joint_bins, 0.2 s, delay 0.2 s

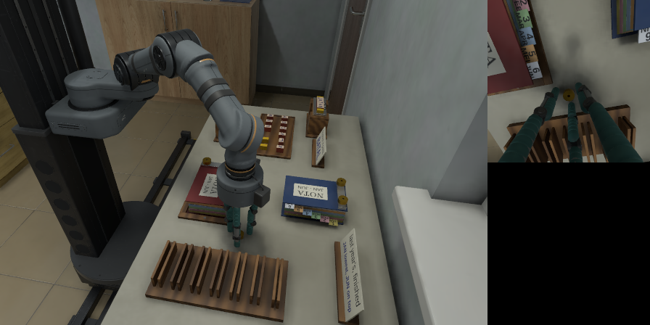R joints -3 45 58 63 -19 69 -1, 576 -311 17, 0 -1 -100, 86 51 0, 41. Torso joints 651. Base. Camera 664 -827 655, -12 77 -62, 99 17 2

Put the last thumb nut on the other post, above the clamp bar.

128 128 128 128 128 128 128 29 128 128 128 128
